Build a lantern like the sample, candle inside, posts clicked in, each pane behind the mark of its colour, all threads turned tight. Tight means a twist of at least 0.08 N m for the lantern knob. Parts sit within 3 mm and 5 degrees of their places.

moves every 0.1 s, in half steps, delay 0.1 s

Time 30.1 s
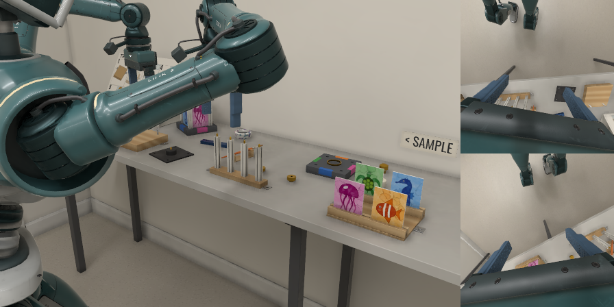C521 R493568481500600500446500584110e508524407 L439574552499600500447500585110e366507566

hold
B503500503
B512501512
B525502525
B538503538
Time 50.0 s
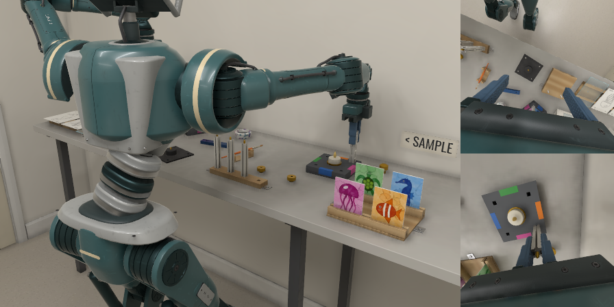C521 R596619584500600500560500580017e568552515 L432574613499600500413500550110e361508591

hold
R500494500
R500470500
R500442500
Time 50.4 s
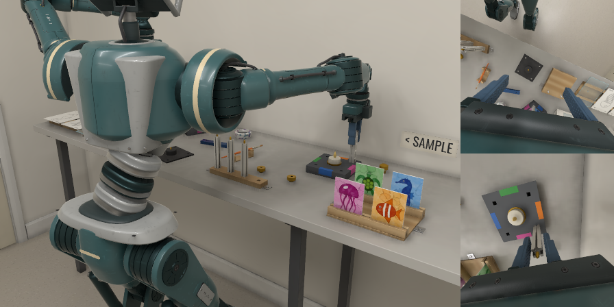C521 R596618584500600500560500580025e568551514 L432574613499600500413500550110e361507591

R500420500
R492416499
R465438492
R431468483e512470459
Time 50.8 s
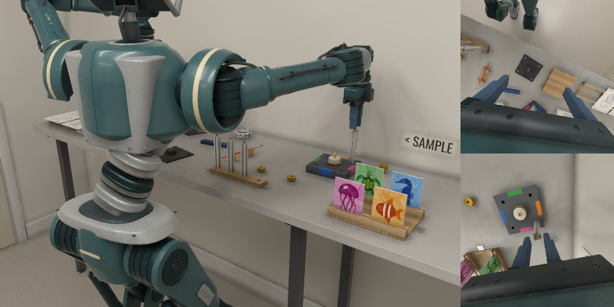C521 R596604584500600501560499580025e568546513 L432574613499600500413500550110e361507591

R408490476
R394498475500502500503
R388500476
R384500476500502502500
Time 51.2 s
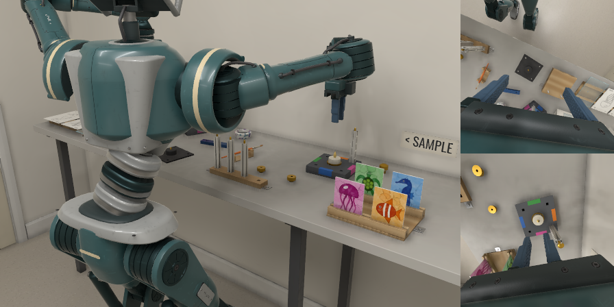C521 R578599579501600501560499580027e571541504 L432574613499600500413500550110e361507591

R386500474
R386500474500502502500
R386500476500504502500e495486506
R386498476
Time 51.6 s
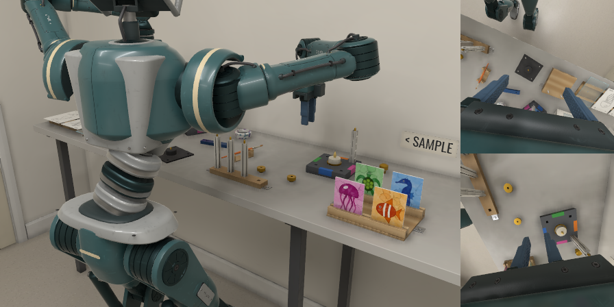C521 R554599573501600501561499579028e571540500 L432574613499600500413500550110e361507591

R386498476
R386500474498502500500
R386500474
R388500476500502502500
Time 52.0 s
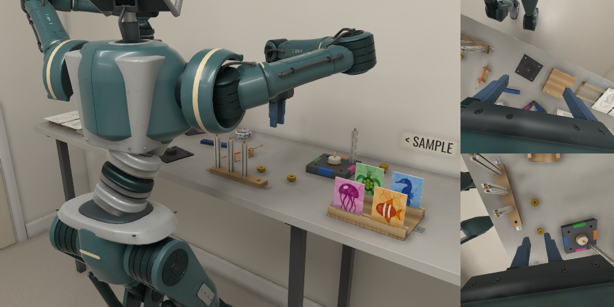C521 R531599567501600500562499578028e570536504 L432574613499600500413500550110e361507591

R406512480e481486542
R427524484
R459528492
R484526496
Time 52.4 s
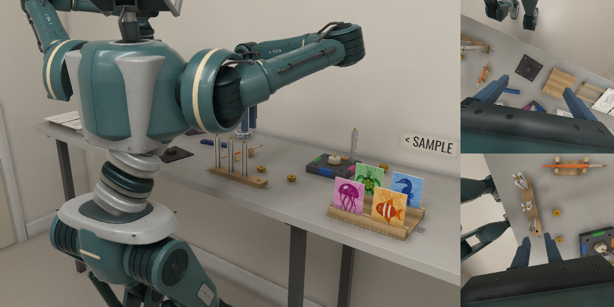C521 R511601563501600500563499578028e566534513 L432574613499600500413500550110e361507591

R500516500
R502508500
R502504500
R500502500
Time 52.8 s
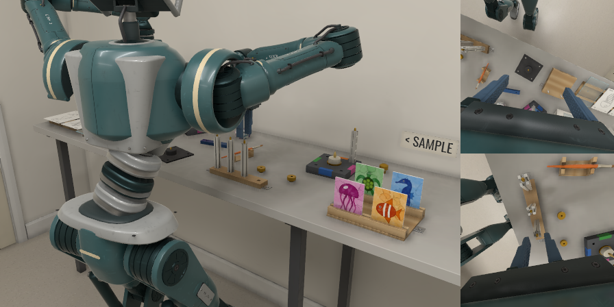C521 R509605562500600500563500578028e565535515 L432574613499600500413500550110e361507591

hold
hold
hold
R500518500
R500540498
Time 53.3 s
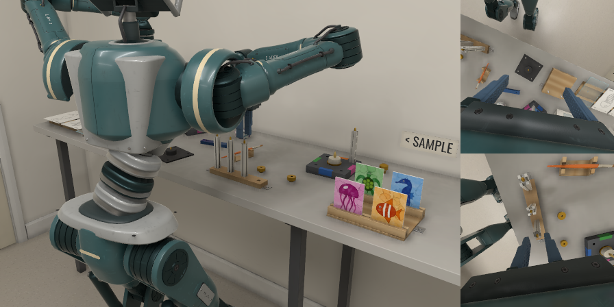C521 R509606562500600500563500578028e565536515 L432574613499600500413500550110e361507591

R500558498
R502564498
R502554500
R500536500500498498500
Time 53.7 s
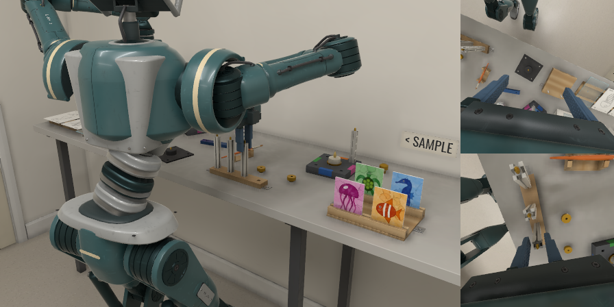C521 R509617562500600500563500578028e566541517 L432574613499600500413500550110e361507591

R500518500
hold
hold
R500500500500500500479
hold
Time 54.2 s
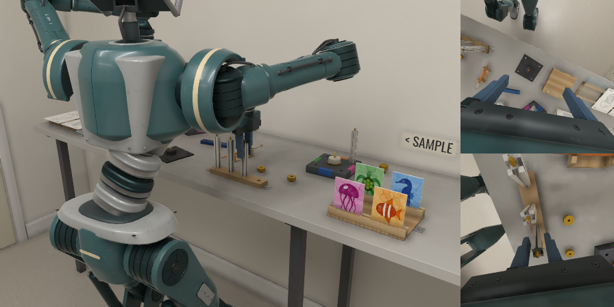C521 R509620562501600500562500578028e566544518 L432574613499600500413500550110e361507591

hold
hold
hold
hold
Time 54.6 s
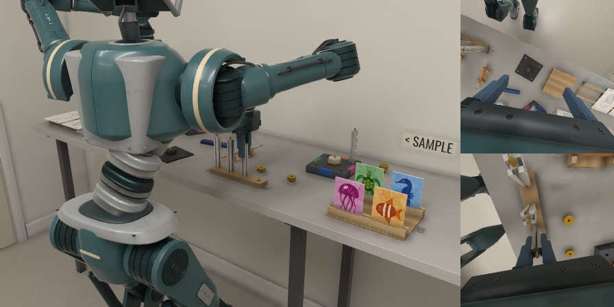C521 R509620562501600500562500578015e566544518 L432574613499600500413500550110e361507591

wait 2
R500484500
R500466502
R504446504e501470488
R513438507e502464482
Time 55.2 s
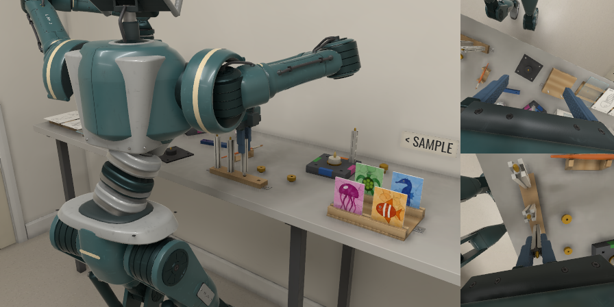C521 R509616562501600500562500578015e566542517 L432574613499600500413500550110e361507591

R544446521
R575464534
R594482544500500502500
R602492547
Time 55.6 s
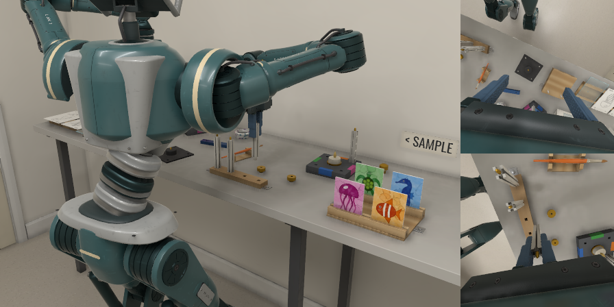C521 R520606568500600500562500578015e567537512 L432574613499600500413500550110e361507591

R602498547500498500500
R602498547
R601498549500498498500e500506504
R601498549502498498500e497504512
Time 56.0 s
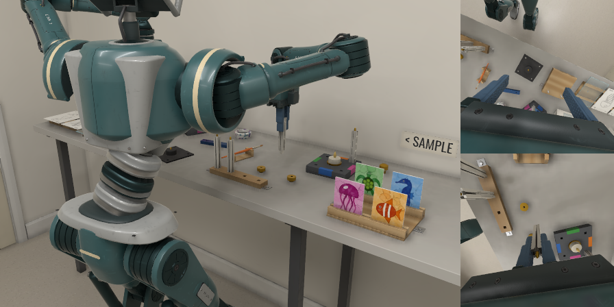C521 R544605579500600500561500579015e569540509 L432574613499600500413500550110e361507591

R599498549500496498500e492502521
R599498549
R599498549500498498500
R600502547
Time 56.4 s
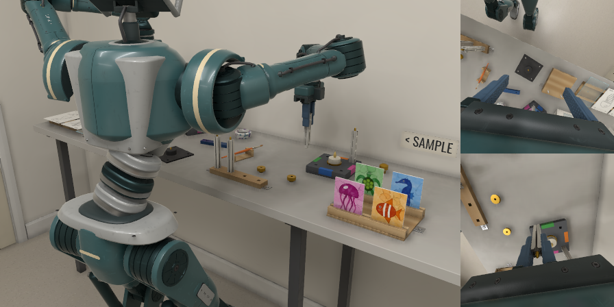C521 R565605590500600499560501580015e567542515 L432574613499600500413500550110e361508591

R582514541502498498500
R561526531
R532532517
R511530507
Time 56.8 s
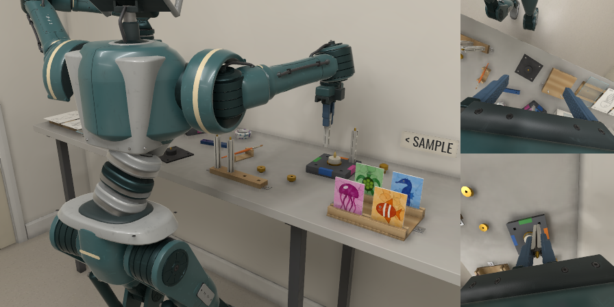C521 R578609596500600500559500580015e564546522 L432574613499600500413500550110e361508591

R500522502
R500514500
R500508500
R500504500
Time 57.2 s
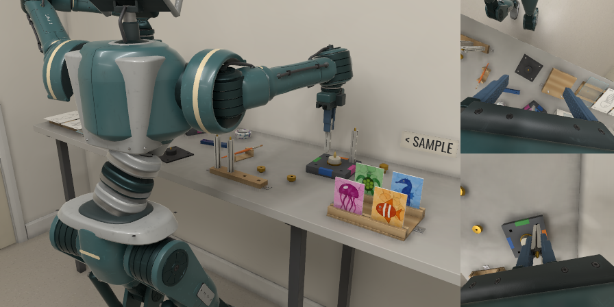C521 R579613596500600500559499581015e563548523 L432574613499600500413500550110e361508591

hold
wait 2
R500506498
R500510496
R502514496
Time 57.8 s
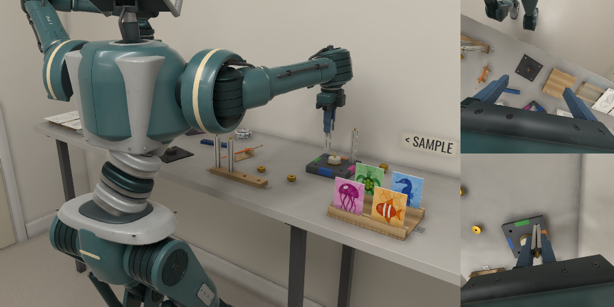C521 R578613596500600501559499581015e563549523 L432574613499600500413500550110e361508591

R500516500
R500518500
R500516500
R500510500
